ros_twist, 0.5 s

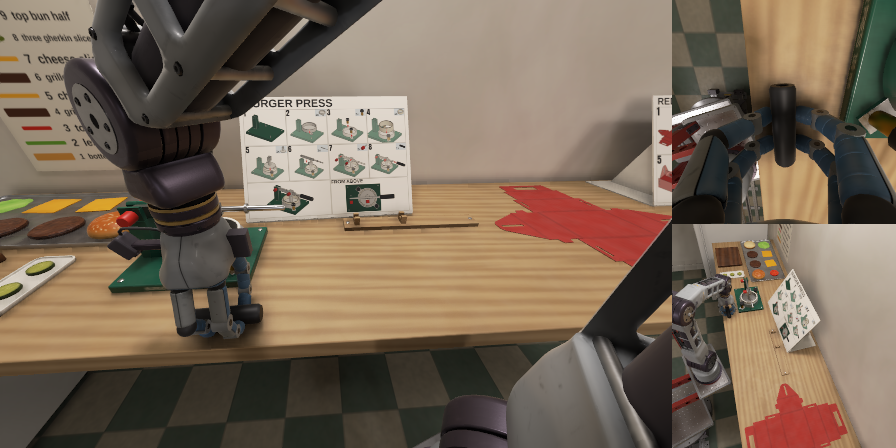R 584 224 18, 0 0 -100, 96 -26 0, 19, tips 18 -18 145, 18 18 146, -18 18 146, -18 -17 146. Base. Head -21 31. Camera 332 158 291, 80 -31 -51, -36 -93 0

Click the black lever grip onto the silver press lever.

twist: {linear: {x: 0.000, y: 0.000, z: 0.069}, angular: {x: 0.00, y: 0.00, z: 0.00}}
gripper: {position: 0.005}
thumb: {thumb_x: 0.000, thumb_y: 0.000, thumb_z: 0.000}
index: {index_x: 0.000, index_y: 0.000, index_z: 0.000}
middle: {middle_x: 0.000, middle_y: 0.000, middle_z: 0.000}
ring: {ring_x: 0.000, ring_y: 0.000, ring_z: 0.000}
cmd_vel: {linear: {x: 0.000, y: 0.000}, angular: {z: 0.000}}
head: {pan: 0.00, tilt: 0.00}
